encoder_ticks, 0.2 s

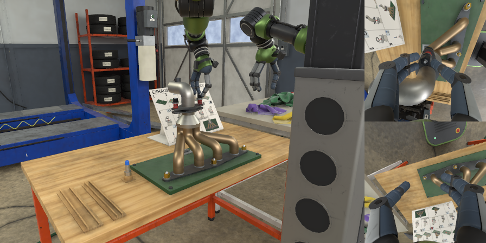R joints 3 -24 132 -42 -109 -96, 290 -301 321, 0 1 -100, 18 98 1, 62, tips 0 -40 145, 12 39 146, -12 39 147. L joints -41 46 37 18 -107 38, 530 -188 284, 17 -1 -99, -98 7 -17, 22, tips 0 20 145, 12 -20 147, -12 -19 146. Torso joints 829. Base. Camera -313 571 453, 76 -60 -25, -62 -78 -1
2077,1778,3552,1569,808,952,62,0,-40,145,12,39,146,-12,39,147,1587,2570,2469,2256,832,2482,22,0,20,145,12,-20,147,-12,-19,146,829,0,0,2048

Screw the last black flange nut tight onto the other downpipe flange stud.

2077,1778,3553,1569,808,952,62,0,-40,145,12,39,147,-12,39,147,1596,2512,2576,2370,953,2874,22,0,20,145,12,-20,147,-12,-19,146,829,0,0,2048
